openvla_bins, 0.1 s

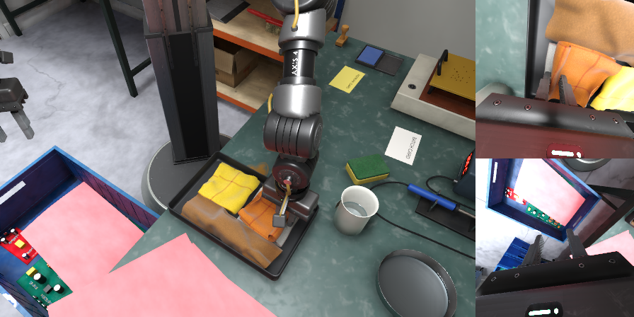R -474 -52 712, 2 69 72, 99 -13 10, 45. L 112 138 781, 2 62 78, -82 -43 37, 18. Base. Camera 741, 0 -61 -79

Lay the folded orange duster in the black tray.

128 128 128 128 128 128 105 128 128 128 128 128 128 42 128 128 128
